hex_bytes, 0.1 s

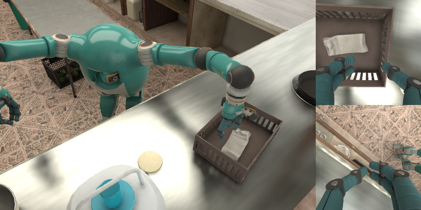R -565 677 583, 0 100 1, 19 -1 98, 3, tips 0 -10 145, 12 10 147, -12 9 147. L 254 658 518, 4 100 -6, -70 -2 -72, 54, tips 0 37 146, 12 -35 147, -12 -35 147. Camera 816, 0 71 70, 100 0 0

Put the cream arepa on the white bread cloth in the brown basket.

801800800800800801F988008008008008008008008008007BF87580980080080130680086280180079480280079E802
